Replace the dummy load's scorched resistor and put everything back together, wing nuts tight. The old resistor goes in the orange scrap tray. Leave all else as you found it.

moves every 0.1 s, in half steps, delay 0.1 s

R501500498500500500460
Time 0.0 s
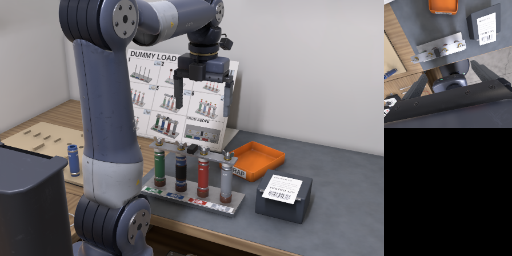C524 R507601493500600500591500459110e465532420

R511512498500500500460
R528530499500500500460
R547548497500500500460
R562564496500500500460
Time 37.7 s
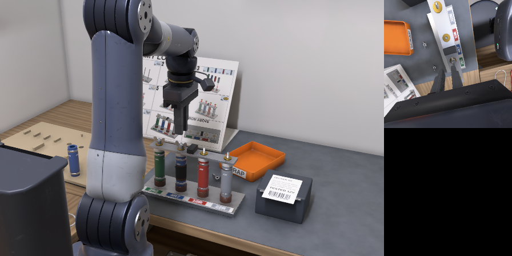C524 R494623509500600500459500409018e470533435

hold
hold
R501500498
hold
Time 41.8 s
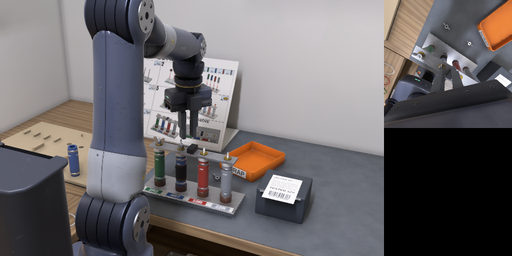C524 R499624508500600499590501543018e471534435

R501500498
R501500498502500501482
hold
hold
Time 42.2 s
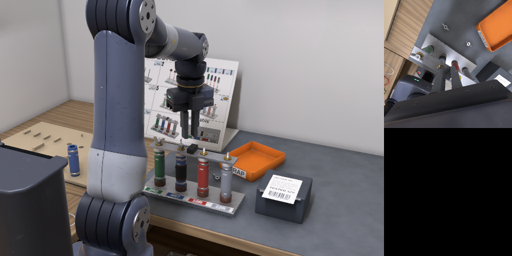C524 R500624508499600500590501543011e471534435

hold
hold
hold
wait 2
R500512500
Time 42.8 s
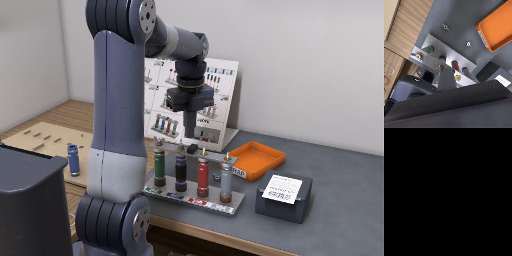C524 R500624508499600500590501543000e471534435

R499522502
R487518511500504500500
R473506517500508500500
R463500510501508498500
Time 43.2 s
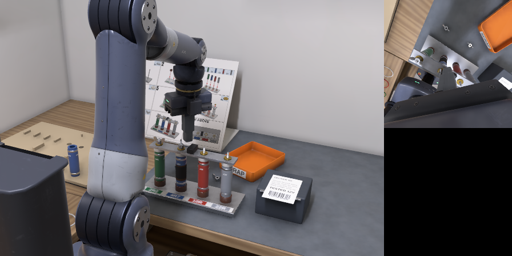C524 R498628510499600500591501542000e471534437

R459500495500508500500
R464500478500510500500
R475500467500510500500
R494498458500508500500
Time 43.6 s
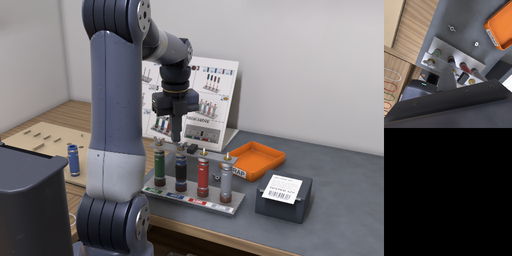C524 R490628508500600500594500535000e469533435

R511498458499508502500
R528500466499510502500
R539500481500510500500
R543498502500508500500
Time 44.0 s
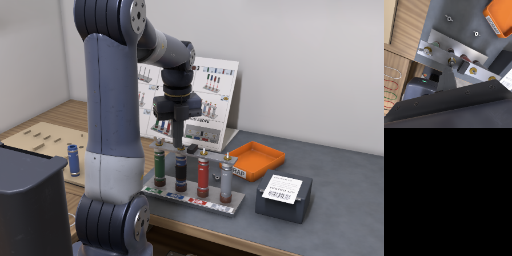C524 R493628501500600500596500529000e468532429

R541498518500508500500
R528500533500510500500
R510500540501510498500
R490498540501508498500
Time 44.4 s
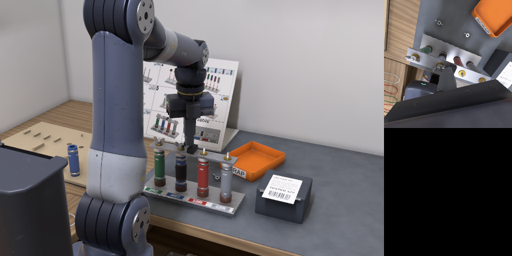C524 R500628505499600499597501522000e470533433

R475498534501508498500
R464500518500508500500
R458500499500510500500
R461500482502510501500
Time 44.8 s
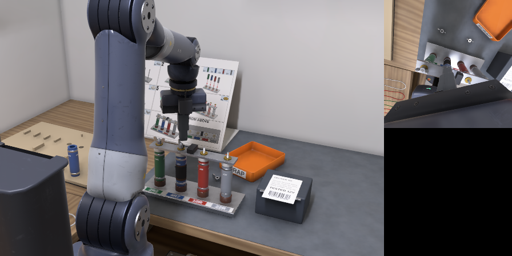C524 R494628511500600499599500516000e471534437

R471500469502508501500
R490498460500508503500
R506498458499510502500
R523500462500510500500
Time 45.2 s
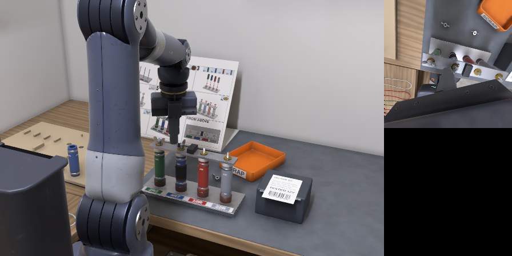C524 R490628505500600500600500509000e468533431

R535500476500508500500
R541498495498508499500
R543498512498510499500
R530500527500510500500
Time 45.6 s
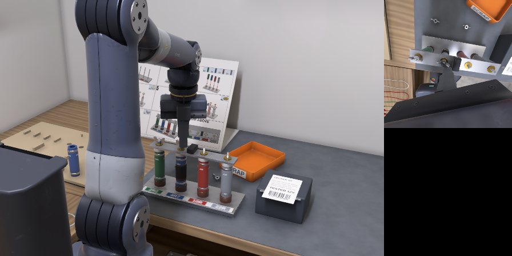C524 R497628501500600500600500503000e468533429

R514500538500508500500
R495498541500508500500
R480498537501508498500
R467500521501508498500
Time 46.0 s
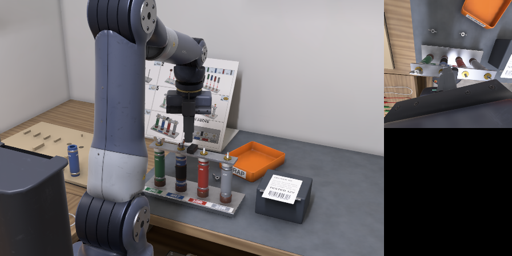C524 R499628509500600499600500496000e471534436

R461500506502510501500
R461500489502510501500
R469500472500508500500
R482498460500508500500
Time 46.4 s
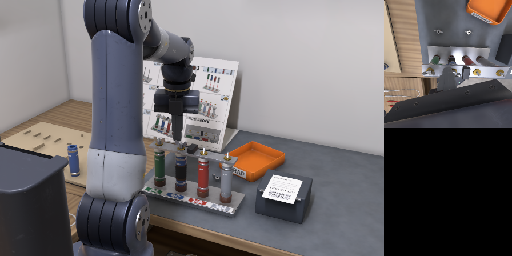C524 R491628509501600500599499489000e470534436

R499498454500510503500
R520500460500510503500
R535500473499508502500
R542500491497508500500
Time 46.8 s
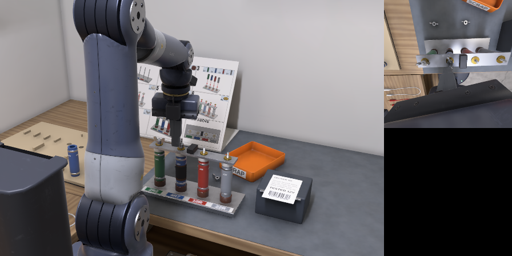C524 R492628502499600501598501483000e468532428

R542498506498510499500
R532498524500510500500
R518500536500508500500
R502500541501508498500
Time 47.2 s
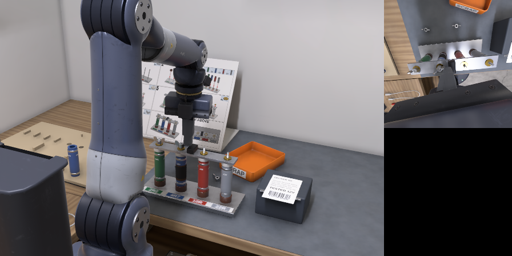C524 R499627504499600500597501476000e470533432

R486498539501508498500
R470498527500510500500
R461500513500510500500
R459500492502508501500
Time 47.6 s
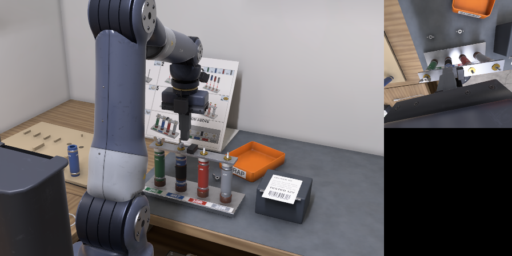C524 R496627511500600499595500469000e471534437

R465500474502508501500
R480498463502510501500
R495500456500510500500
R515500459500508500500
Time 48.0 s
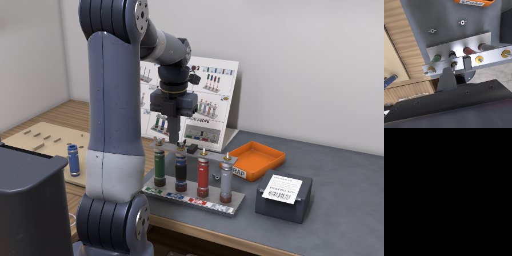C524 R490627506500600500593500463000e468533432

R530498470500508500500
R539498484
R543498502
R537500520
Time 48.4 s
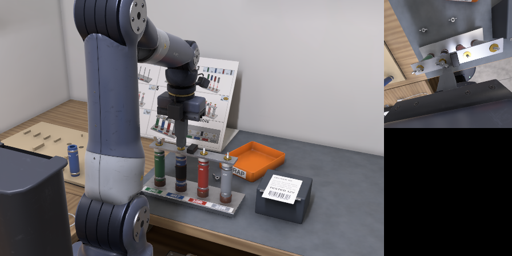C524 R496627501500600500591500459000e468532428

R525498531500500500518
R506488522
R491478508
R477482501
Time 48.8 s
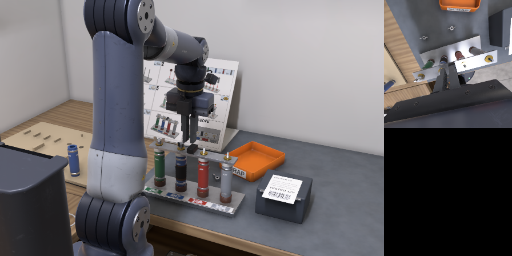C524 R499626506499600500591501459014e470533433

R470492500
R478498499
hold
hold
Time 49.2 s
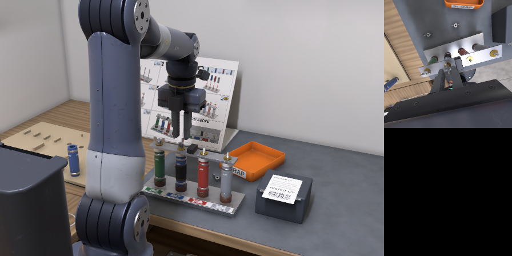C524 R495624506500600500591500459018e469533431

hold
R501512498500490500500
R500526500500480500500
R500528500500478500500
R500520500500482500500
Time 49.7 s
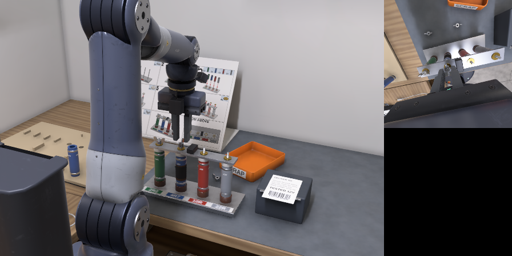C524 R495627506500600500594500466018e469533433

R501512498500490500500
hold
hold
R500498500500500500482
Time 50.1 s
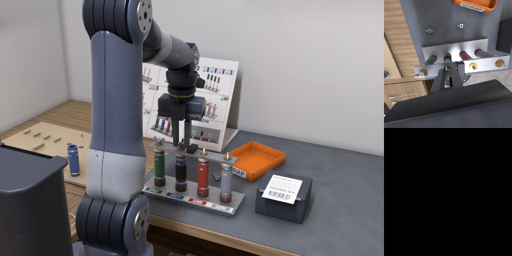C524 R495630506500600500597500474018e470533434

hold
hold
hold
hold
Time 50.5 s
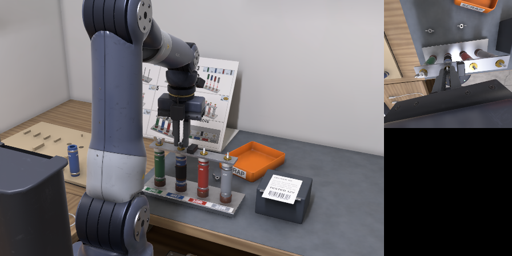C524 R494630506500600500597500474013e470533434

R501496498
R501492498
hold
hold
hold
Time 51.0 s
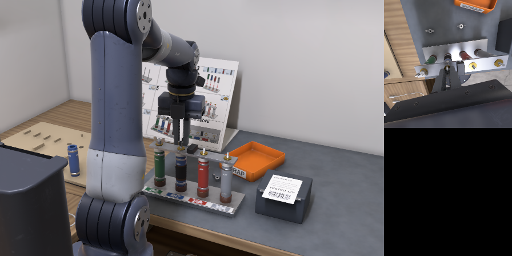C524 R495629506500600500597500474013e470533434

R501482498
R502466501500502500500
R506460512500510500500
R512464524500522500500
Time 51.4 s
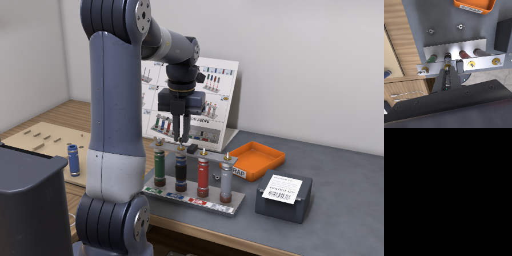C524 R495625506500600500596500473013e469533432

R518482536500536500500
R521502543500548500500
R523524549500560500500
R525540551501568498500
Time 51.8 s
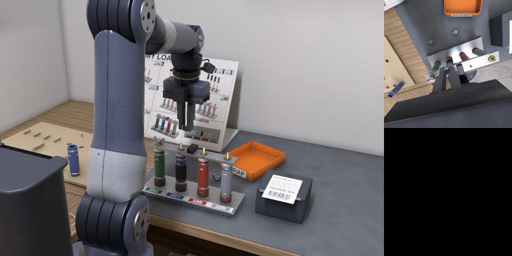C524 R498621514500600499586500450013e471534438

R523552547501574498500
R519558539502576501500
R516564532502576501500
R513566527501574498500
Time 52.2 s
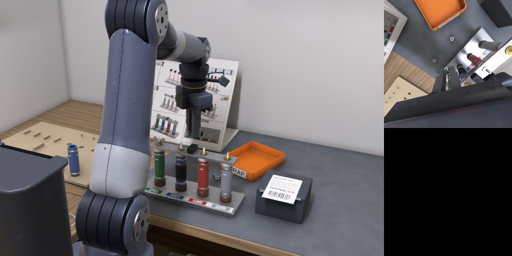C524 R503632524500600499548500412013e476538451

R509570522501576498500
R507572515500576500500
R506572509502572501500
R505572506503564500500
